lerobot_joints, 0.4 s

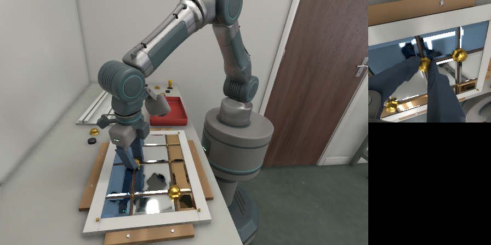R joints -39 37 87 -5 66 -111, 482 347 32, -9 -17 -98, -45 -87 19, 22. Torso joints 44. Base. Camera 440 808 405, -17 -86 -48, -99 15 8
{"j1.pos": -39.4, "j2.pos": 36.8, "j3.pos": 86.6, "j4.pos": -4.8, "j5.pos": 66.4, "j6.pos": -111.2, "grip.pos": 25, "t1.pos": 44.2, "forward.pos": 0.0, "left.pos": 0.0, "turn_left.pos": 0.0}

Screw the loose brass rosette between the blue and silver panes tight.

{"j1.pos": -37.4, "j2.pos": 37.7, "j3.pos": 85.4, "j4.pos": 1.6, "j5.pos": 68.2, "j6.pos": -84.1, "grip.pos": 1, "t1.pos": 44.2, "forward.pos": 0.1, "left.pos": 0.0, "turn_left.pos": 0.0}
